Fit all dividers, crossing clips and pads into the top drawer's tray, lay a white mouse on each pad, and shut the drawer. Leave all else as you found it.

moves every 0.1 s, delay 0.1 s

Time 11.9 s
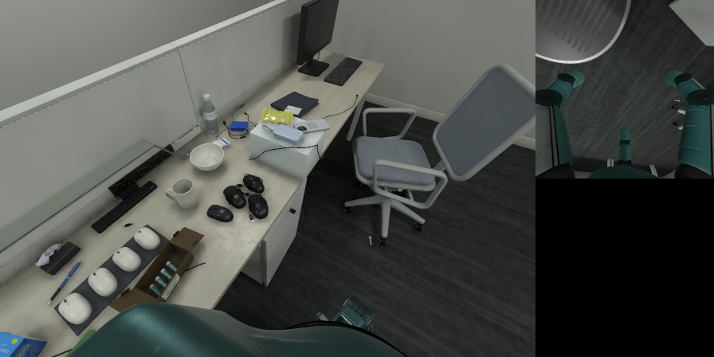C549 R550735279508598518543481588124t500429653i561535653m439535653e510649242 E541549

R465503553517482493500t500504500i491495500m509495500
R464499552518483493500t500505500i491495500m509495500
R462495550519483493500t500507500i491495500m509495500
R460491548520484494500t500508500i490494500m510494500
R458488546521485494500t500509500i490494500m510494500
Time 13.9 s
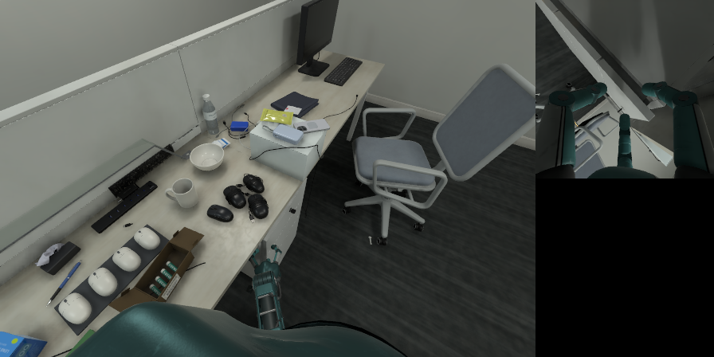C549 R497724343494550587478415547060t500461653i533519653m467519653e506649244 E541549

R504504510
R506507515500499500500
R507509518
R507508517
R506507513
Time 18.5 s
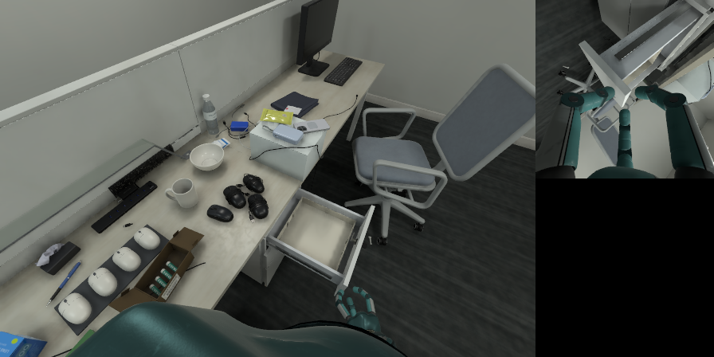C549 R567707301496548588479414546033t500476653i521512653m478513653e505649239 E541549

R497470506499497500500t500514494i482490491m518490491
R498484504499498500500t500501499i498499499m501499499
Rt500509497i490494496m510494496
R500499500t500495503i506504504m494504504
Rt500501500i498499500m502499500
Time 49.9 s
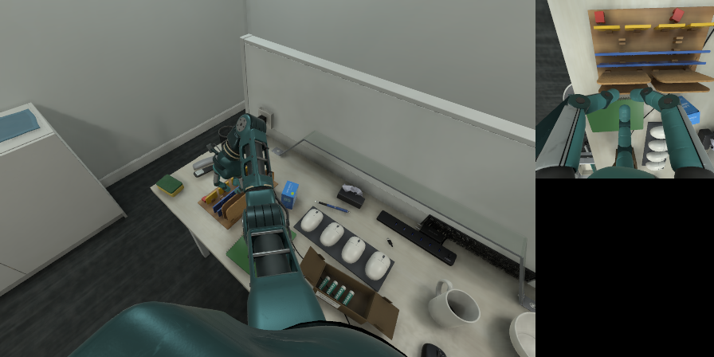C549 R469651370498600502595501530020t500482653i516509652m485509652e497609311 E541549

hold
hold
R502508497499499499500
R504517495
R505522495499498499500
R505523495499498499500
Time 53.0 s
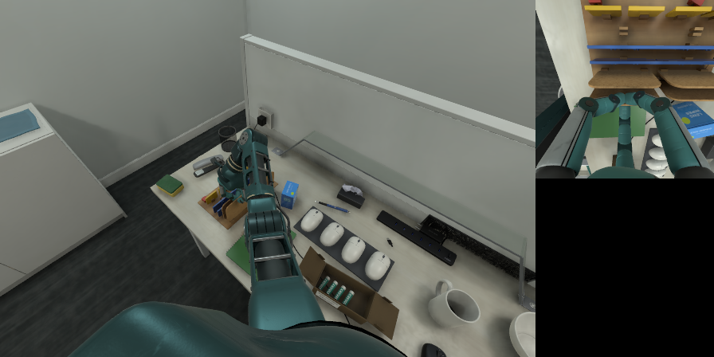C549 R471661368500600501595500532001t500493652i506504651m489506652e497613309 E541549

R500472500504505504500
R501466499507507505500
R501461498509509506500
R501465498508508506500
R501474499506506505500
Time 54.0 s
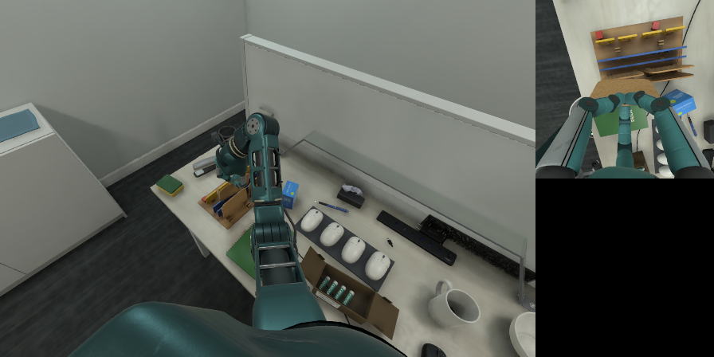C549 R472638368489598517598508518001t500493651i506504651m489506652e500618305 E541549

R500492500502503503500
R500490499503503503500
R501491499503502503500
R501494500
R500498500
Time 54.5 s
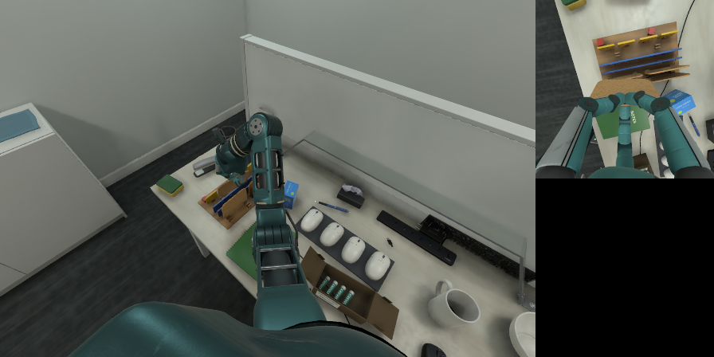C549 R471634368486597522598512514001t500493651i506504651m489506652e502619305 E541549

R500500500500501500500
hold
R500500500500500500500
R501500500
B500500497
B500500490
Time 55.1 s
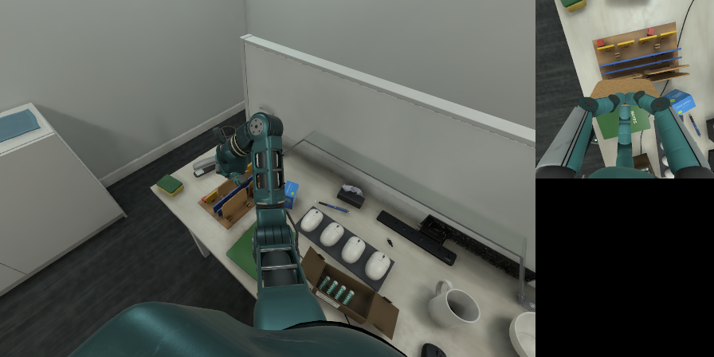C549 R472634368486597522598512513001t500493651i506504651m489506652e502619304 E541549

B500500480
B500500472
B500500465
R501499500 B500500457
B500500450
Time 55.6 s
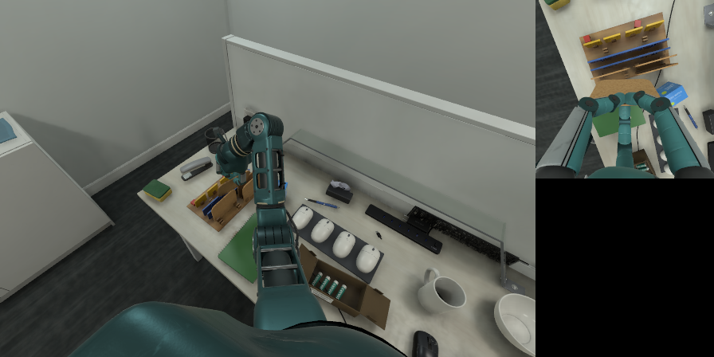C549 R472634368486597522598511513001t500493651i506504651m489506652e502619304 E541549

R501500500 B500500444
B500500439
B500500434
R501500500 B500500429
B500500425
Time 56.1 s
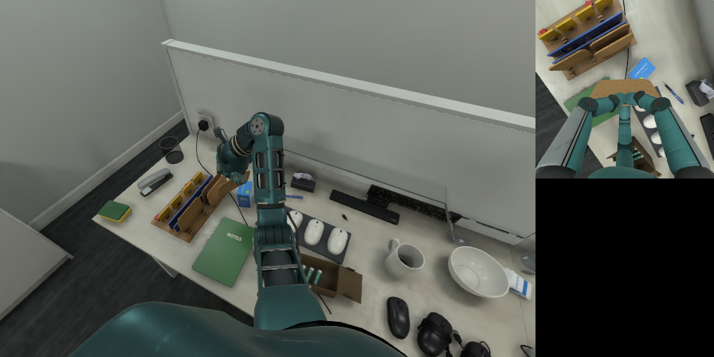C549 R472634368486597522598512513001t500493651i506504651m489506652e502619304 E541549

B500500422
B500500419
B500500417
B500500416
B500500416
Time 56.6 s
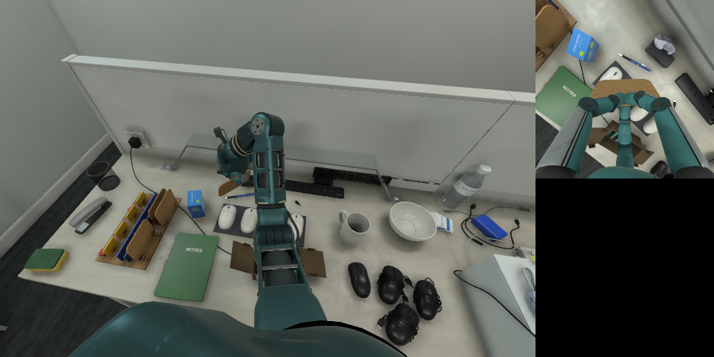C549 R472634368486597522598512513001t500493651i506504651m489506652e502619304 E541549

B500500417
B500500418
B500500421
B500500424
B500500427
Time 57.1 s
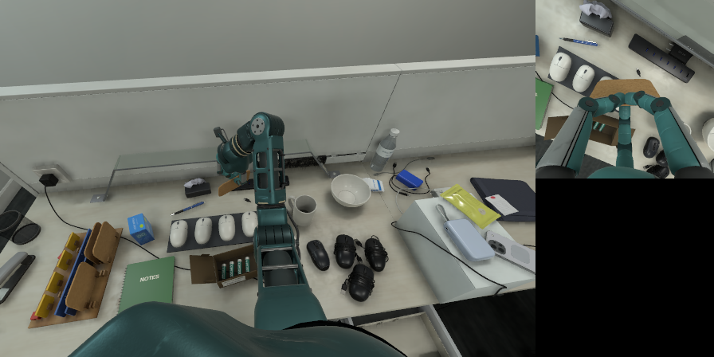C549 R472634368486597522598512513001t500493651i506504651m489506652e502619304 E541549

B500500431
B500500436
B500500442
B500500449
B500500456
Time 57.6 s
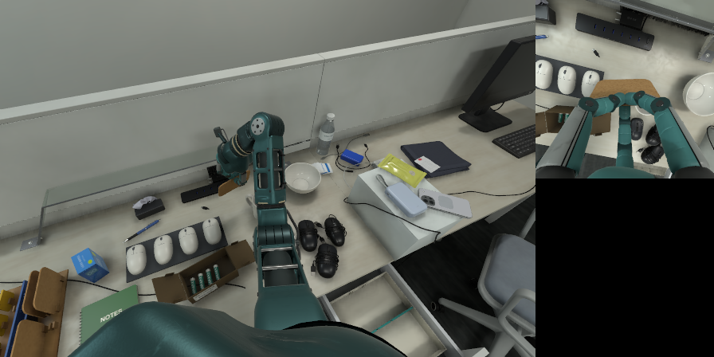C549 R472634368486597522598512513001t500493651i506504651m489506652e502619304 E541549

R499500499 B500500462
B500500469
B500500477
R499500500 B500500486
B500500494
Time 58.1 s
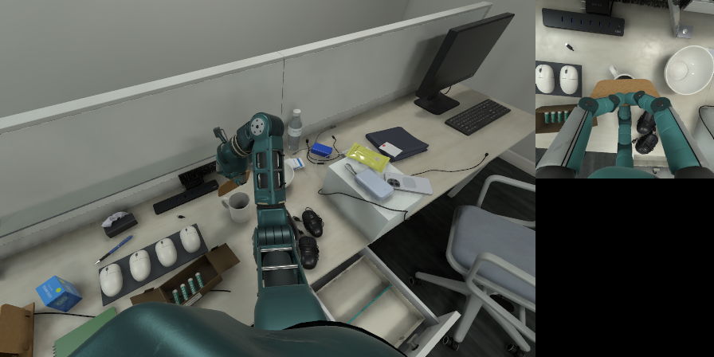C549 R472634368486597522598512513001t500493651i506504651m489506652e502619304 E541549

hold
hold
R513499495499505501500
R528497490498510503500
R544496482498515506500
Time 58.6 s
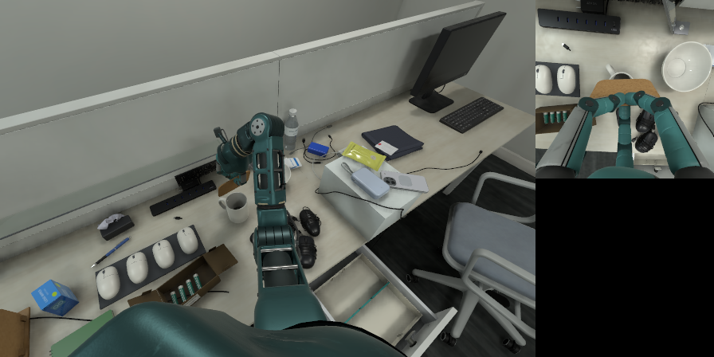C549 R474634367486597522599512511001t500493651i506504651m489506652e503620304 E541549

R554496475498519507500
R558497470497521507500
R557497468498521507500
R555498467499521506500
R555499465500521505500
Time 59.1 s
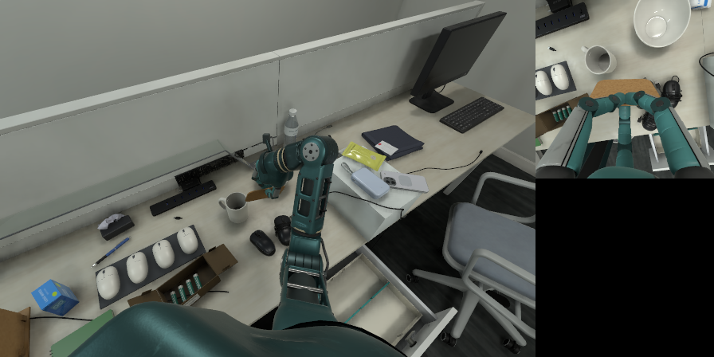C549 R501632354482595524594524476001t500493651i506504651m489506652e518630292 E541549

R555500464502521503500
R554500464502521502500
R553501463502521500500
R553501463502521499500
R552502462502521498500
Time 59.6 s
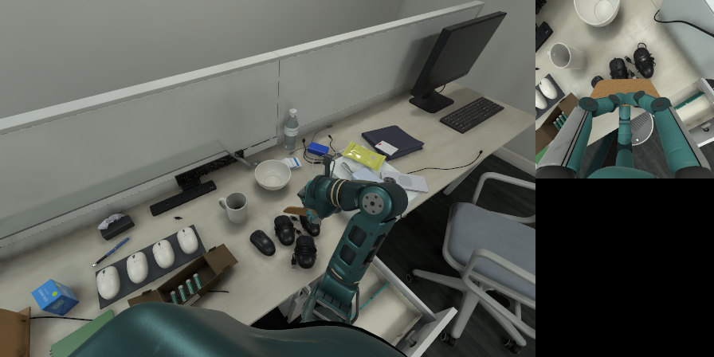C549 R533632333489593535574531441001t500493651i506504651m489506652e532639271 E541549

R552504462501521498500
R551507461500520499500
R549510461499519501500
R546517461496518504500
R542526462493518507500
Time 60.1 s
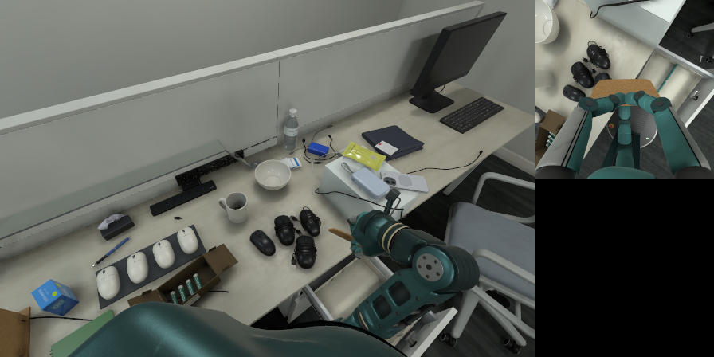C549 R558635315501592538551532420001t500493651i506504651m489506652e536642258 E541549

R531539469489516510500
R517550479485512512500
R501558490481509512500
R488560498478507512500
R481560501476508511500
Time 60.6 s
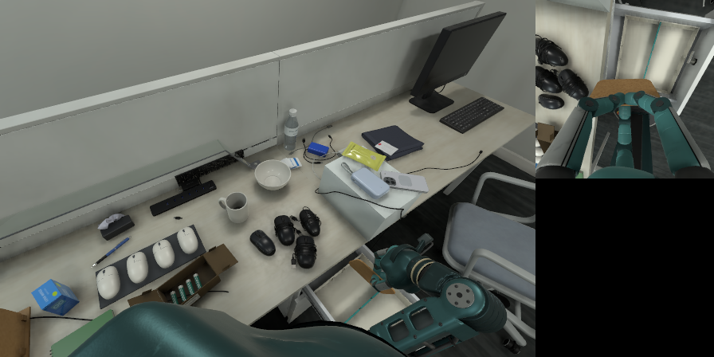C549 R570660300488598513521515404001t500493651i506504651m489506652e531645252 E541549

R480557500477508509500
R483546497482507506500
R488531496487506503500
R494515498
R498504500498501500500
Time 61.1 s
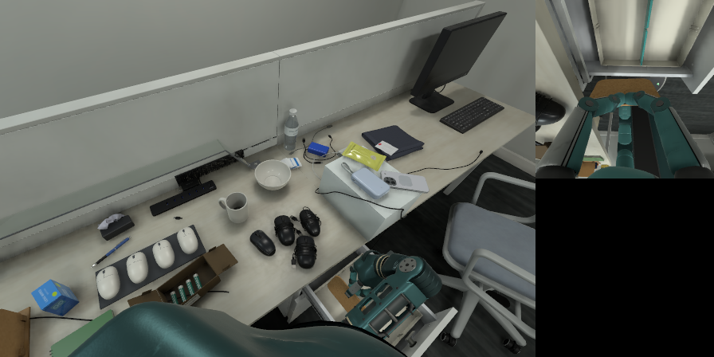C549 R561684298475595482509484402001t500493651i506504651m489506652e526646253 E541549

R500500500
hold
R501502500
R501514501
R501527501501500500500
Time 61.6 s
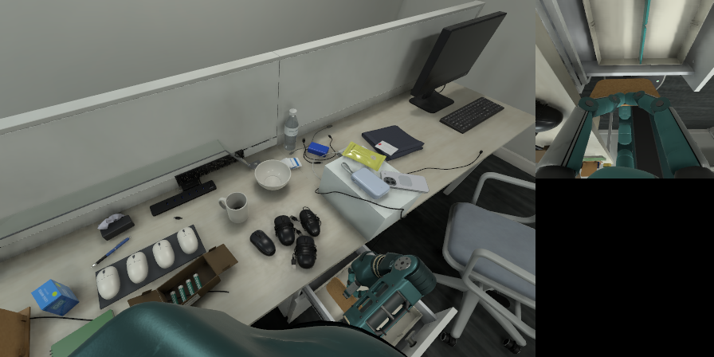C549 R561685298475595481509483402001t500493651i506504651m489506652e526646254 E541549

R500537502
R500540503501500499500
R498530503
R497517503
R498507502
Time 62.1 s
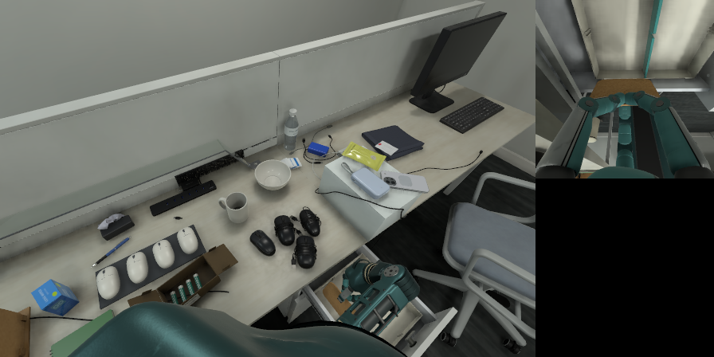C549 R561702299475595482509484402001t500493651i506504651m489506652e524646252 E541549

hold
hold
hold
R499504501499500500500
R498509502498500501500
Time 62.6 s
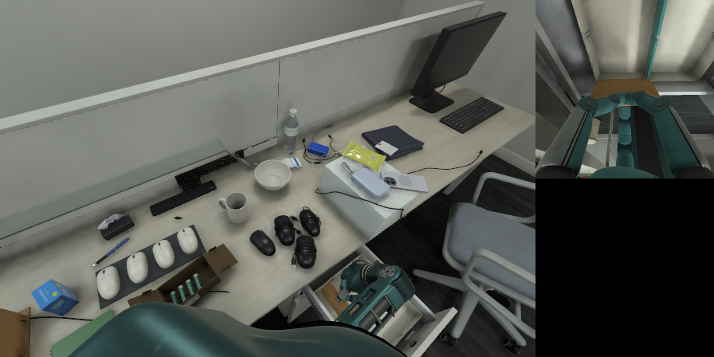C549 R560704300475595482509484402001t500493651i506504651m489506652e524647252 E541549

R496517502498500502500
R495524500
R495524499499500500500
R496519498t500506497i491495495m512493494
R498512498t500502499i497498498m504498498
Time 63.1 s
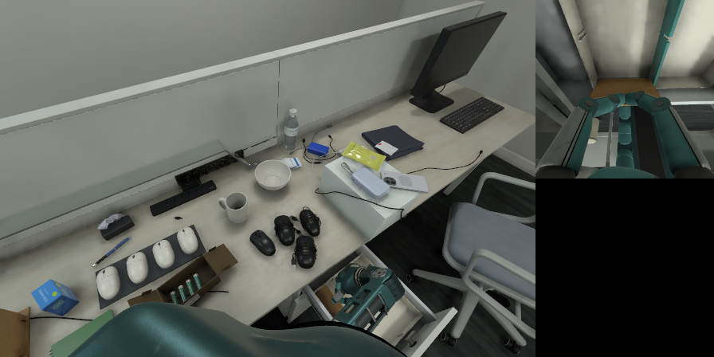C549 R558715300474594479509481402001t500493651i506504651m489506652e524646253 E541549

R498508498501500499500t500499500i501500500m499500500
R499504499502499499500t500499500i501501500
R498501499503499498500t500498500i502501500m499501500
R498499498503500498500t500498500i502501500m499501500
R499499498503500498500t500493500i505503500m496503499
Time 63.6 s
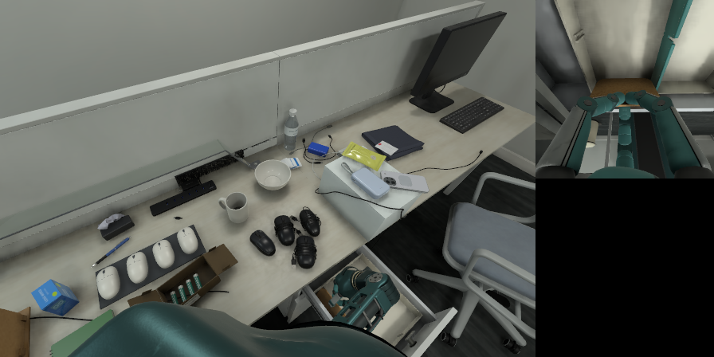C549 R557718299476596482509484402006t500491652i509505651m487508653e522647251 E541549

R501500500503499498500t500487500i510506501m491505499
R504503503502499498500t500483500i515508501m487508499
R508506506t500486500i513507501m490506500
R512508508
R513511509
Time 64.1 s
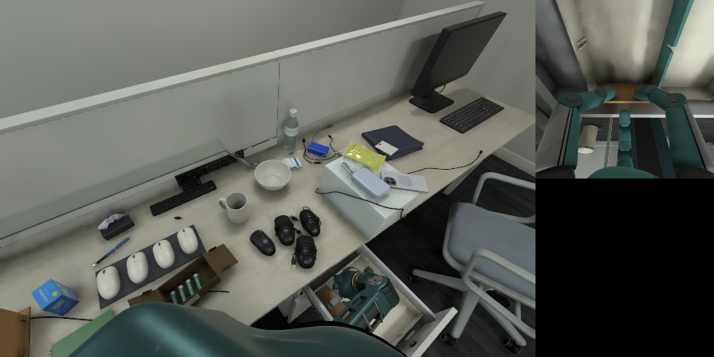C549 R560720301479597485510487401040t500472652i524514652m475515652e524646253 E541549

R512513508501500499500
R510514507502500497500
R509515506503500496500
R508516506503500496500
R507516505502500497500
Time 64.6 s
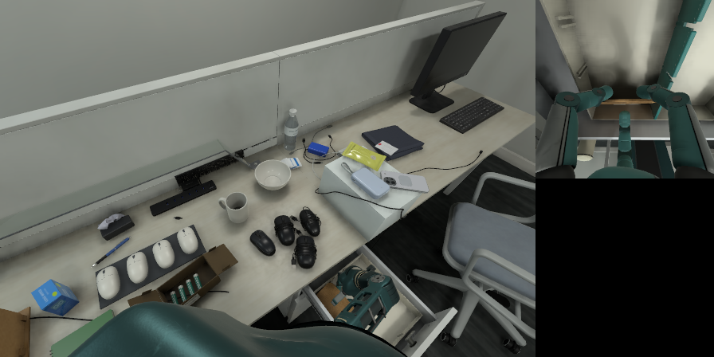C549 R566727305482598488509489401042t500471652i525515652m474515652e529645256 E541549

R507515505
R508513505
R509506506
R509498506
R507488505
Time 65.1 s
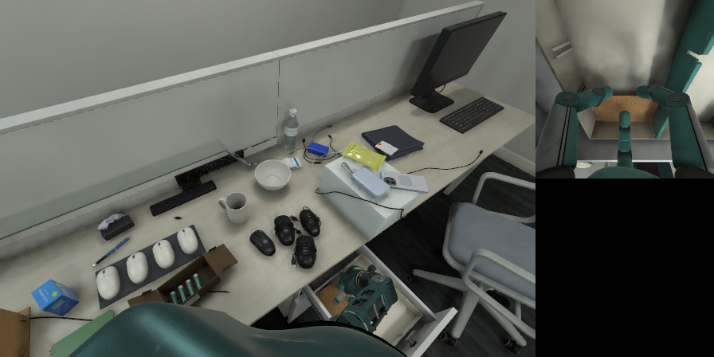C549 R570733307484598489509490401042t500471652i525515652m474515652e535641261 E541549

R504479502t500502500i498499500m502499500
R504472496t500507500i493496500m507496500
R507466490t500511500i490495500m510494500
R514462479t500501500i498499499m501499499
R520461471t500504498i493496497m506497497
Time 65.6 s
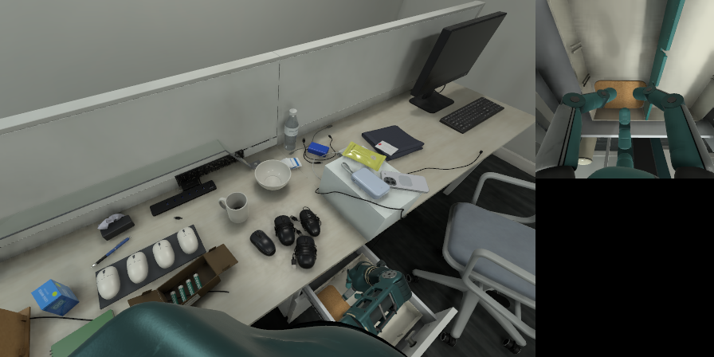C549 R574719306485598489509491401027t500479652i519511653m481511652e533643258 E541549

R519467472t500503500i497498500m503498500
R514476478t500503500i497498500m503498500
R507487488t500505499i494497498m506497498
Rt500500501i500500501m500500501
R500500500t500500501i499500500m501500500
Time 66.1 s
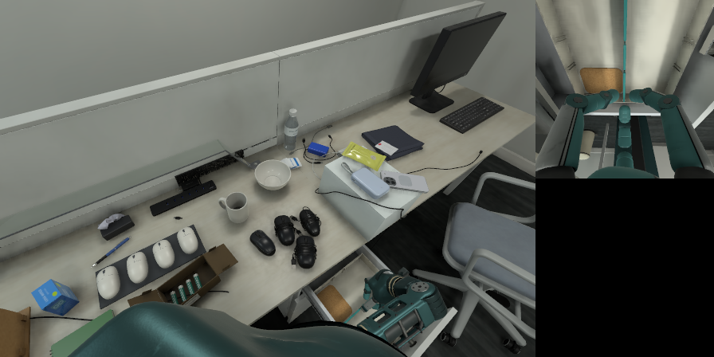C549 R581706295484598489509491401016t500482651i513508651m486508650e533644253 E541549

Rt500503499i495497498m504497499
R499498500t500501500i500500501m499500500
R494488502503499502500t500504498i496498498m504498498
R487475504507498505500t500498501i504503502m497501502
R478458505510495508500
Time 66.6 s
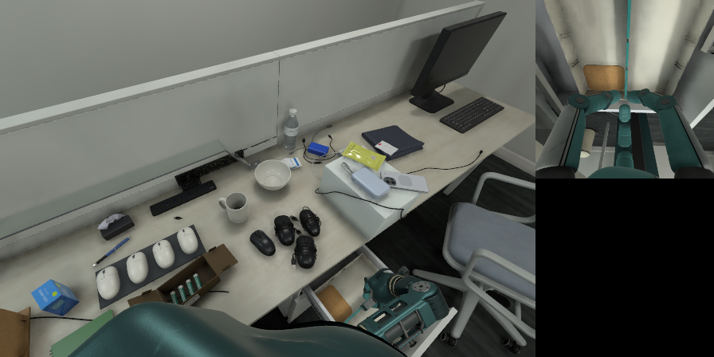C549 R579702295482598492510494401012t500484651i511506651m487507650e532644253 E541549

R471446505511493508500
R467442506511493507500
R465443507510494505500
R461447511508494504500
R456452514507493503500
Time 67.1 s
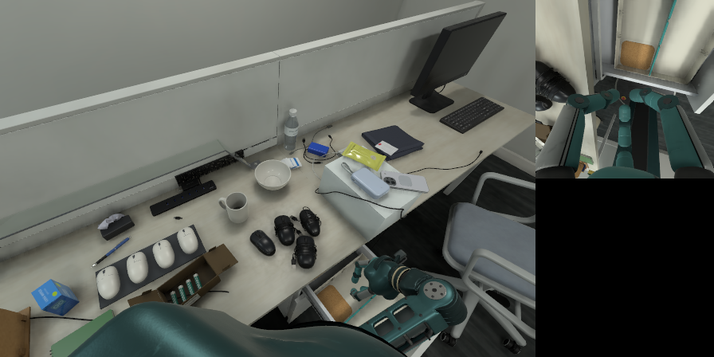C549 R562673299473596508521514403019t500482652i515509652m485509652e528646250 E541549

R450458518506491503500
R446465520504489505500
R442472522501487506500
R439478522499485507500
R436485521497482508500
